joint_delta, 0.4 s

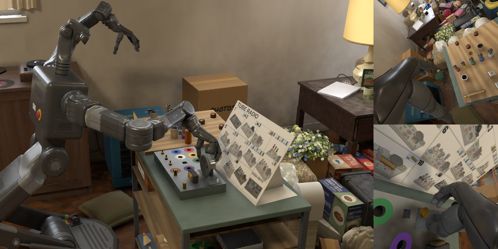R joints 93 71 -85 106 46 -89 63, 512 -469 90, -17 -27 -95, 84 -54 0, 37, tips 15 21 124, 23 73 126, 6 72 125, -10 40 66, -21 39 59. L joints 139 49 -77 111 95 -103 62, 434 192 404, 0 0 -100, -100 0 0, 96, tips 15 12 123, 21 -106 124, 4 -106 125, -13 -107 122, -28 -104 102. Torso joints 160. Base. Camera -415 -1997 1006, 44 81 -39, 88 -47 1

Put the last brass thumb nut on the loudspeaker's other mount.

R500500500500500500500530t500468499i493533498m499471452r500500500l500500499 B500500500
